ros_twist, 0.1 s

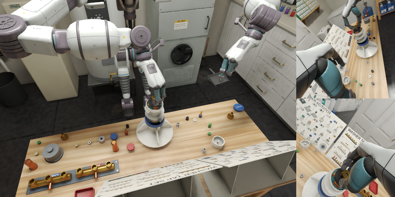R 554 7 289, 0 -2 -100, 99 17 -1, 25, tips 22 35 153, 34 79 155, 8 82 154. L 527 360 330, 0 0 -100, -53 85 0, 56, tips 21 -6 153, 21 -110 155, 9 -54 92. Camera 1079 -138 835, -68 15 -72, 23 97 -2

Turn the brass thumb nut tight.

right_twist: {linear: {x: -0.005, y: -0.002, z: 0.005}, angular: {x: 0.01, y: -0.01, z: 1.65}}
right_gripper: {position: 0.032}
right_thumb: {thumb_x: 0.000, thumb_y: 0.000, thumb_z: 0.000}
right_index: {index_x: 0.000, index_y: 0.000, index_z: 0.000}
right_middle: {middle_x: 0.000, middle_y: 0.000, middle_z: 0.000}
left_twist: {linear: {x: -0.001, y: 0.000, z: 0.000}, angular: {x: 0.00, y: 0.00, z: 0.00}}
left_gripper: {position: 0.056}
left_thumb: {thumb_x: 0.000, thumb_y: 0.000, thumb_z: 0.000}
left_index: {index_x: 0.000, index_y: 0.000, index_z: 0.000}
left_middle: {middle_x: 0.000, middle_y: 0.000, middle_z: 0.000}
